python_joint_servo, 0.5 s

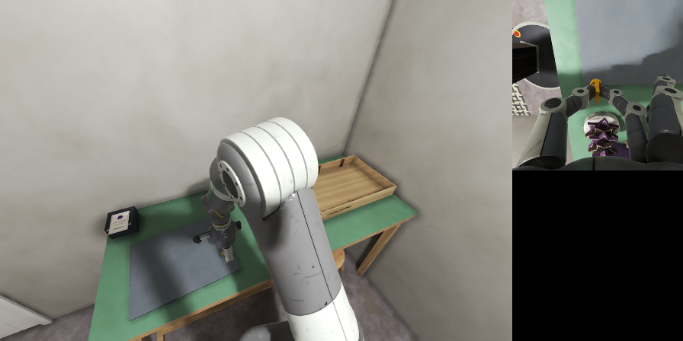R joints -35 23 -9 124 -3 38 -1, 449 199 114, 0 0 -100, 98 22 0, 1, tips 0 -14 175, 30 106 171, 0 10 178, -30 108 170. Torso joints 774. Base. Camera 25 145 854, 77 -11 -63, -15 -99 0
arm.servo_j([-0.609, 0.408, -0.154, 2.163, -0.058, 0.665, -0.023])
arm.gripper.move(0.001)
arm.move_thumb(0.000, -0.014, 0.175)
arm.move_index(0.030, 0.106, 0.171)
arm.move_middle(0.000, 0.010, 0.178)
arm.move_ring(-0.030, 0.108, 0.170)
torso.move(0.774)
base.move(0.000, 0.000, 0.000)

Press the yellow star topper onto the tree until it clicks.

arm.servo_j([-0.447, 0.266, -0.220, 2.122, -0.153, 0.891, -0.258])
arm.gripper.move(0.000)
arm.move_thumb(0.000, -0.007, 0.172)
arm.move_index(0.030, 0.109, 0.169)
arm.move_middle(0.000, -0.002, 0.172)
arm.move_ring(-0.030, 0.097, 0.175)
